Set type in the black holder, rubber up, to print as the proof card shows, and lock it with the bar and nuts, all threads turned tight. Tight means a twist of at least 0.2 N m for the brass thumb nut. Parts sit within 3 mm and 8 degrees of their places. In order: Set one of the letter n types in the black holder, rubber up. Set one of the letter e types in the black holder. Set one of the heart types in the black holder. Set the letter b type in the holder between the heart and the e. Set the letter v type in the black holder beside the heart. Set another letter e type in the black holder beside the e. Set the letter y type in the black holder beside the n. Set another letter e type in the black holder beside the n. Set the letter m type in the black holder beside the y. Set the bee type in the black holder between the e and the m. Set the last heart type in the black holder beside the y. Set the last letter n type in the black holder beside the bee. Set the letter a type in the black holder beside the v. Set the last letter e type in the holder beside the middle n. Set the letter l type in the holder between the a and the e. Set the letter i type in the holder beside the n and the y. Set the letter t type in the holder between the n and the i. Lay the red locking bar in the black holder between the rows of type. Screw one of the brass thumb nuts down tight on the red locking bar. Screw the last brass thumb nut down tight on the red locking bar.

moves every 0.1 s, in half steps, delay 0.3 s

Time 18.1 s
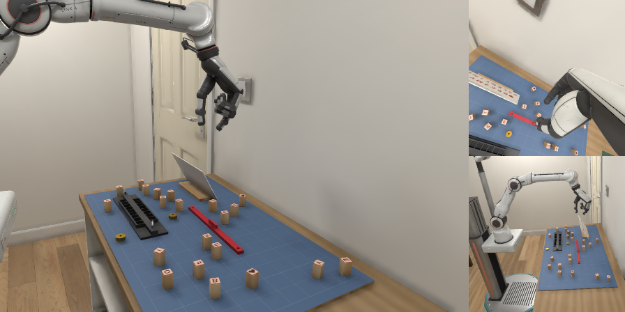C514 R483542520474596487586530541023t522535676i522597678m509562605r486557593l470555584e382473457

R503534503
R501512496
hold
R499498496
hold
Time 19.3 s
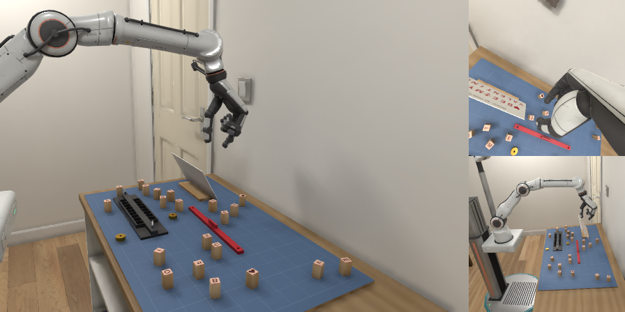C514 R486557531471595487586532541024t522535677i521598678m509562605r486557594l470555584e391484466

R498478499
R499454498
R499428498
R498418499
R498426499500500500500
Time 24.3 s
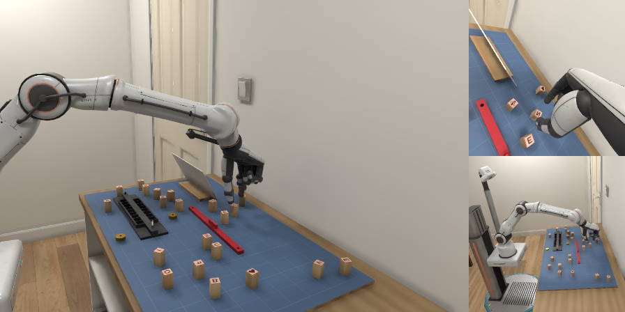C514 R503597514500600501551499586024t522535677i521598678m509562605r486557594l470555584e393518450

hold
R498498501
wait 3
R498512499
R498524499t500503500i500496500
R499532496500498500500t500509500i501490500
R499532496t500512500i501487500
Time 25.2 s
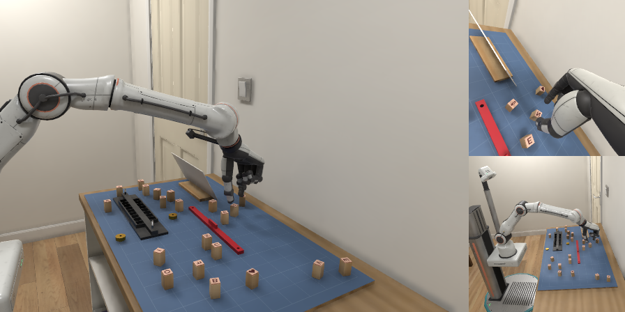C514 R503597514500600501551499586024t522535677i521598678m509562605r486557594l470555584e393517450

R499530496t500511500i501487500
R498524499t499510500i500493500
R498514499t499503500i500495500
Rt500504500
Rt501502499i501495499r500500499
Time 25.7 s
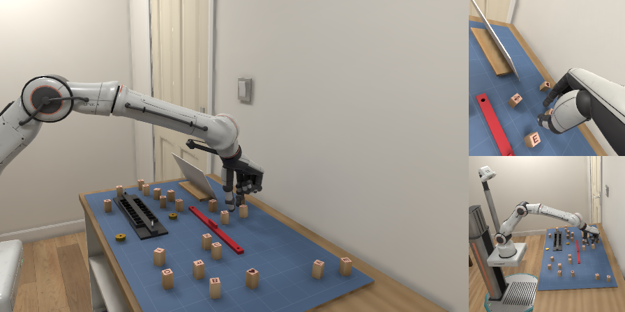C514 R503606513500600501550500587007t522546677i522586679m509561605r486557594l470555584e395519450

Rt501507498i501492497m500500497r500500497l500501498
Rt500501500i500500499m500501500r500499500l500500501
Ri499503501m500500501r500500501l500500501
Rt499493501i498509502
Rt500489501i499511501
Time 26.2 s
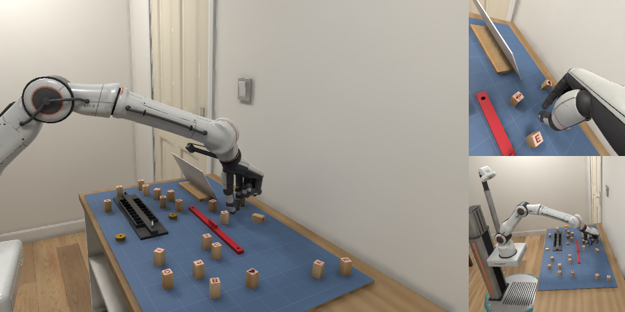C514 R502608513500600501550500586000t522553676i523578678m509562605r486557593l470555584e395519450

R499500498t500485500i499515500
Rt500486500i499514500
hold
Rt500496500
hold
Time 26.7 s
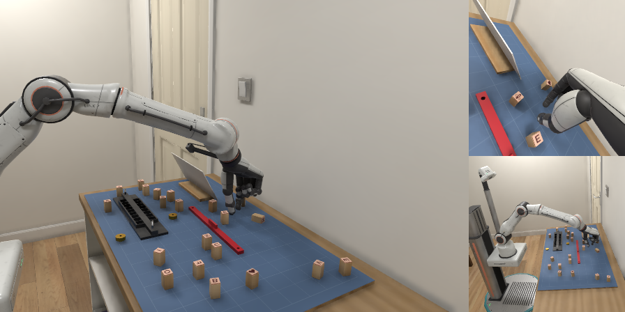C514 R502608513500600501550500586011t521543677i522589678m509562606r486557594l469555585e395519450

R498496499
R498484499
R498472501
R500468500
R498472499500498500500
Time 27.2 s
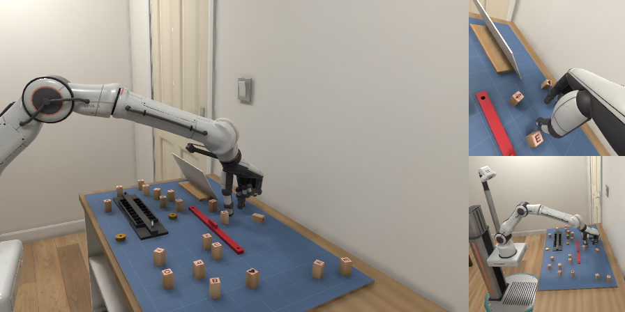C514 R502608513500600501550500586024t521535677i521598678m509562606r486557594l469555585e395519450

R499480498
hold
hold
hold
R498488499
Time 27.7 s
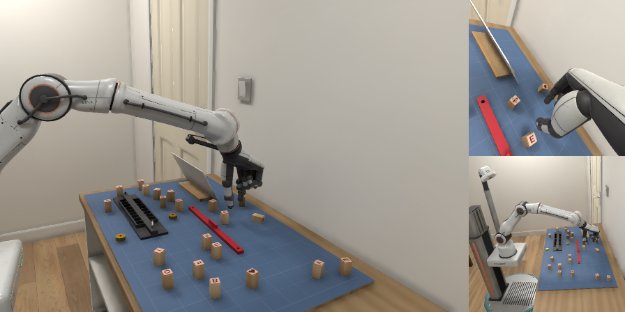C514 R503601513500600501549499587024t521535677i521598678m509562606r486557594l470555585e394518450

R498478499
R498474499
R498478499
R500486500
hold
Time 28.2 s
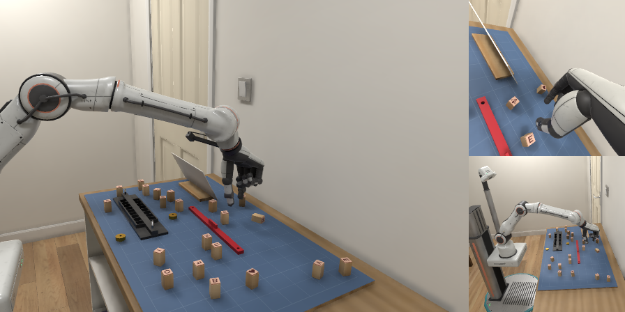C514 R502598513500600501549499587024t521535677i521598678m509562606r486557594l470555585e394518450

hold
hold
B500499500
B504492500
B511479500
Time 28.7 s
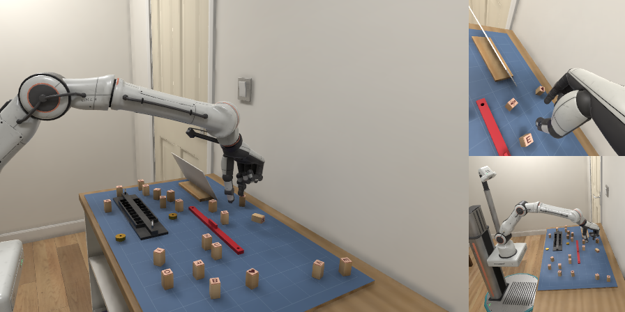C514 R503596513500600501549499587024t521535677i521598678m509562606r486557594l470555585e393518450

B518466500
B523457500
B525453500
B524454501
B520462500
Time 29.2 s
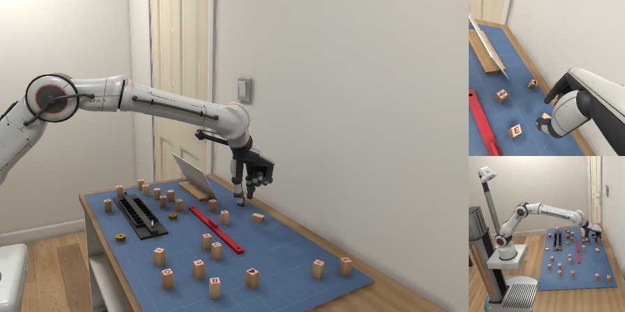C514 R512597506500600500550500587024t521535677i521598678m509562606r486557594l470555585e401518444

B514474500
R494496502 B506487500
hold
hold
hold
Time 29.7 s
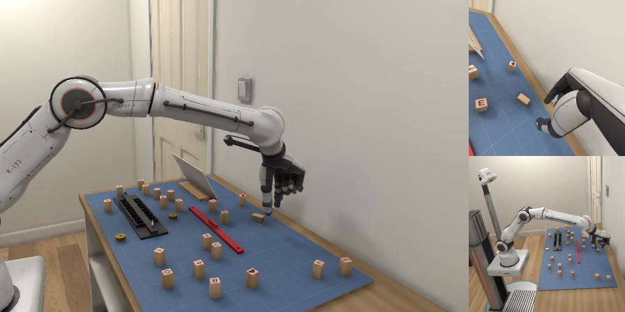C514 R530597492500600501549499587024t521535677i521598678m509562606r486557594l470555585e420518429

hold
hold
hold
R497498505506502509500
R494498510511502520500
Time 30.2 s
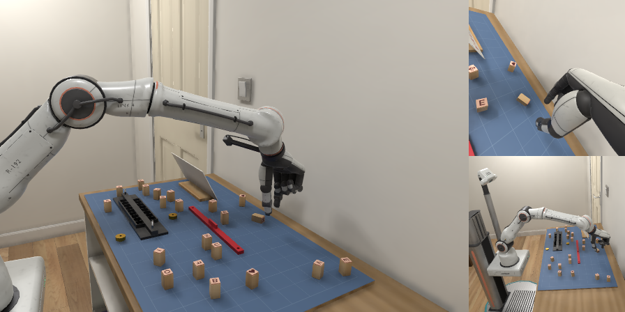C514 R530596492500600501549499587024t521535677i521598678m509562606r486557594l470555585e421518428

R494500516516504531500
R491500521523506539500
R488506526532506549500
R487512528535506553500
R489522522528506542500
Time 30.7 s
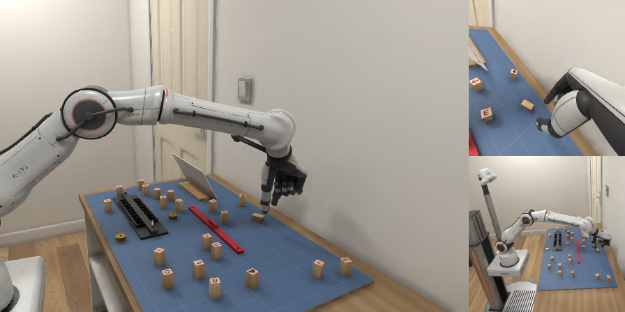C514 R528596496483598510551500586024t521535677i521598678m509562606r486557594l470555585e426523428

R493526512517504526500
R495516505509502512500
hold
R498498499
hold
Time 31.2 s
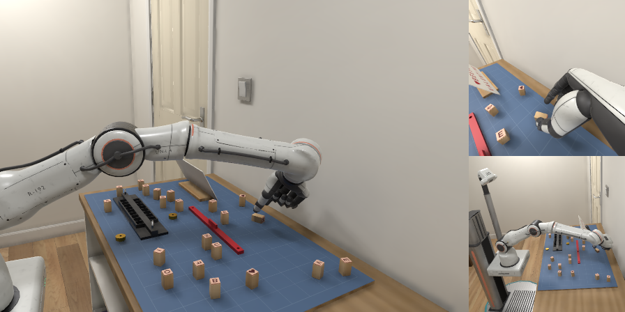C514 R524601502451581532555500584024t521535677i521598678m509562606r486557594l470555585e440541428

R498502501
R498512501
R498524499t500504500i500496500
R498532499t500510500i500490500
R498534499t500513500i501487500
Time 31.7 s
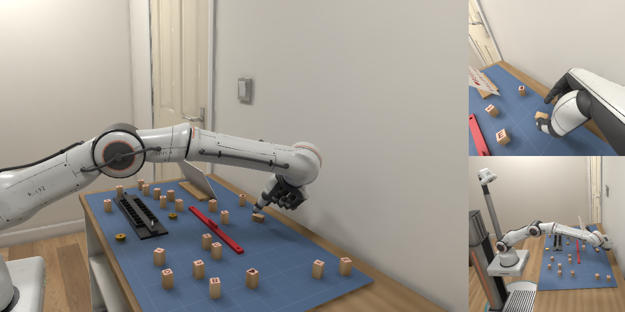C514 R524601503451581533555499583024t521535677i521598678m509562606r486557594l470555585e440542427

R498532499500502500500t500512500i501486500
R498526499t500509500i501493500
R496514499t500500499i500497499
Rt500503498i501493497m500500498r500500498l501500499
Rt500507497i502488496m500499495r500500496l501500496
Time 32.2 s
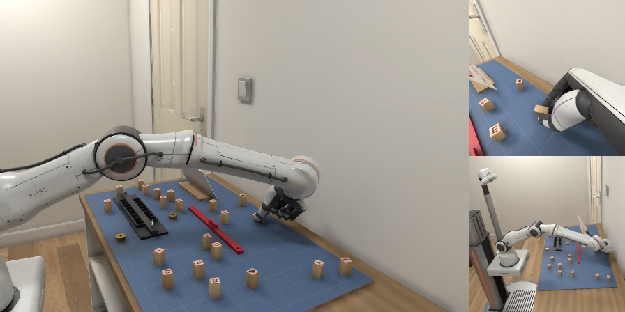C514 R523610503451580534556499583005t521547677i522585679m509562606r486557594l470555585e441544428

Rt500511497i502486496r500500496
Rm500500495r500500496l501501496
Rt499511497m500500495r500500496l501501496
R498502501i502488496r500500496
R498486501m500500496r500501496l500501497
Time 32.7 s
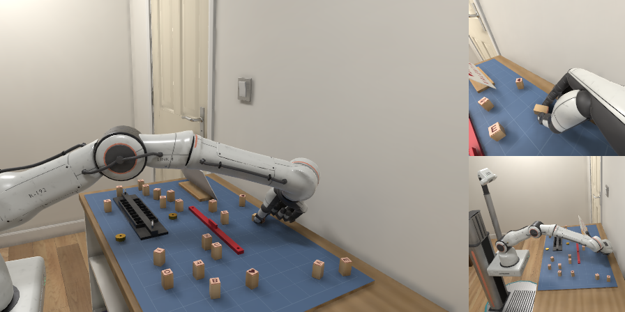C514 R523611503451581534556499583004t523547676i523583678m509561601r486557590l470556581e441544428

R496466499497500497500m500500496r500501496l500501497
R491440498489500482500
R487428497481502468500m500500496r499501496l500501497
R481436497476502457500m500500496l500501497
R478458495471502452500
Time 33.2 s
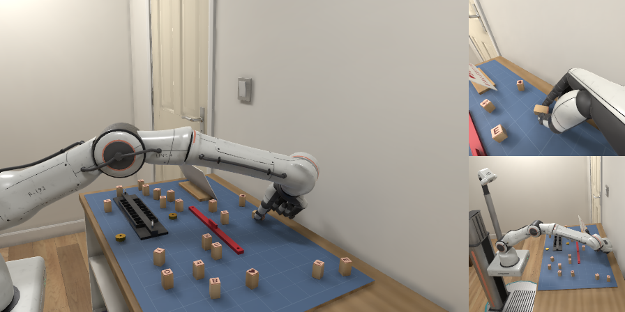C514 R523607503453582532556500583004t521547676i523583678m509562595r486558584l470557576e440542428

R478476495468502449500t501512497m500501497r500502498l500501498
R476484496467502445500
R476488494466502443500m500502498
R476494494467502447500r499502499
R480498495469502452500
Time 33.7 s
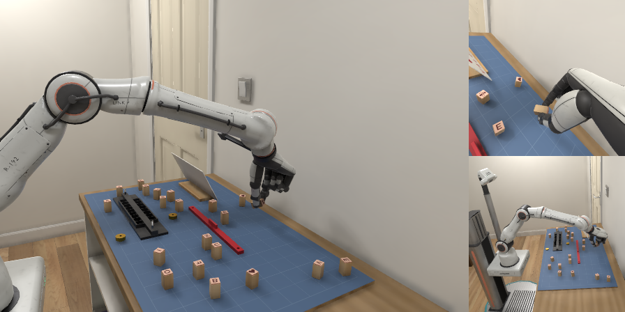C514 R521596500493599509557496582004t521547676i523583678m510562590r486559580l469559573e418515429

R483502498475502461500
R487500499482500472500
R491500498486500477500
R491500498487502481500
R491502496488502485500
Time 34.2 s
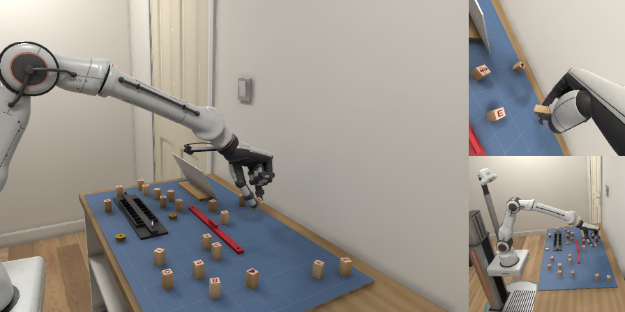C514 R517595498535592483557493582005t521547676i523583678m510564589r485561579l469559572e397502429

R493500498490500484500
R493500498490500484500
R493500498490500484500
R495500497490502484500
R493502496489502482500
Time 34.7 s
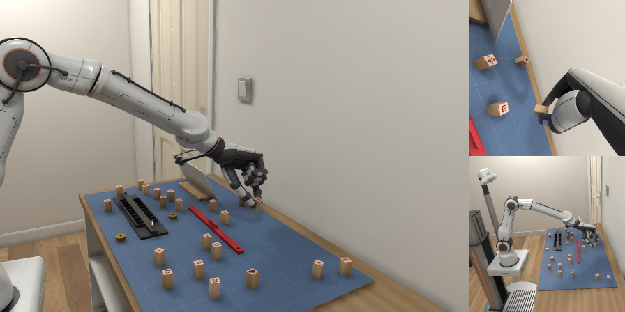C514 R516595497550583473557493582005t521547676i523583678m510564589r485561579l469559572e392501430

R493504496489500480500
R491506496486500479500
R490512494483502474500
R491518496482502470500
R491530498485500475500
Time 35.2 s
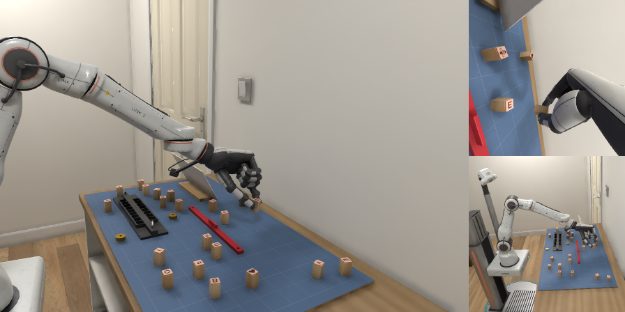C514 R515595496562570465556492582005t521547676i523583678m510564589r485561579l469559572e390500431

R493536498489500482500
R497526497493500489500
hold
hold
hold
